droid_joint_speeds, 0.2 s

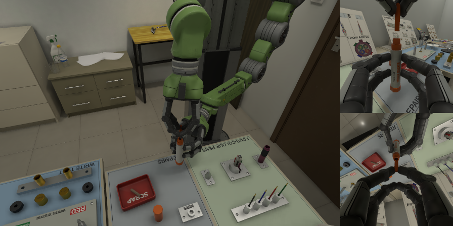R joints 14 -5 82 52 117 150 30, 553 -316 205, 26 -8 -96, 27 96 0, 1, tips 18 -8 146, 18 9 146, -18 5 146, -18 -5 146. L joints -55 15 3 73 84 22 -5, 530 -308 100, 81 -59 0, -59 -81 0, 14, tips 18 14 146, 18 -16 146, -18 -16 146, -18 15 146. Torso joints 713. Base. Camera 903 -391 564, -76 10 -65, 14 99 0

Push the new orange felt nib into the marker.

[0.00, -0.04, -0.11, 0.08, 0.12, -0.15, 0.12, 1.00, 0.000, 0.000, 0.000, 0.000, 0.000, 0.000, 0.000, 0.000, 0.000, 0.000, 0.000, 0.000, 0.00, 0.00, -0.01, 0.00, -0.02, 0.00, 0.02, 1.00, 0.000, 0.000, 0.000, 0.000, 0.000, 0.000, 0.000, 0.000, 0.000, 0.000, 0.000, 0.000, 0.003, 0.000, 0.000, 0.00]
